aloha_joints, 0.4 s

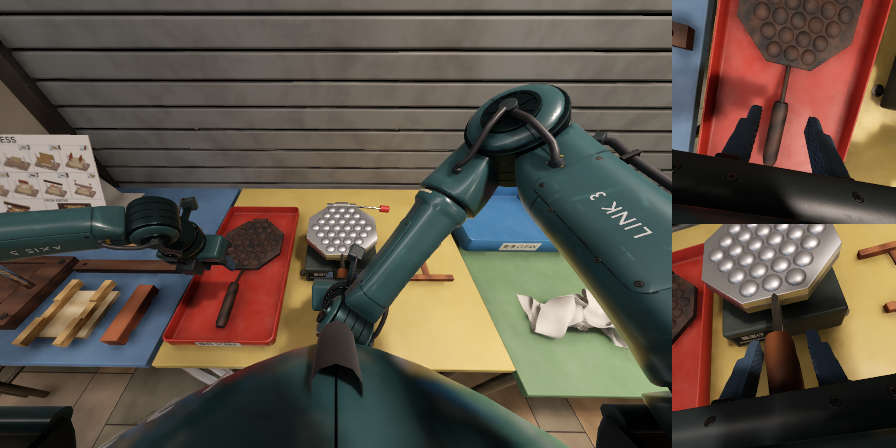R joints 101 -3 -131 125 -141 88 -36, 384 -16 125, 75 -2 -66, -2 -100 1, 46. L joints 99 67 -117 126 -115 65 -115, 410 270 136, 30 0 -95, -1 -100 -1, 46. Torso joints 456. Base. Head 0 45. Camera 111 0 567, 71 0 -70, 0 -100 0
[1.734, 1.165, -2.041, 2.207, -2.001, 1.142, -2.005, 0.42, 1.763, -0.044, -2.279, 2.180, -2.460, 1.532, -0.632, 0.42, 0.456, 0.000, 0.000, 0.000, 0.000, 0.781]

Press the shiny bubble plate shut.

[1.734, 1.165, -2.041, 2.207, -2.001, 1.142, -2.005, 0.42, 1.823, 0.009, -2.220, 2.217, -2.389, 1.487, -0.685, 0.42, 0.456, 0.000, 0.000, 0.000, -0.002, 0.778]
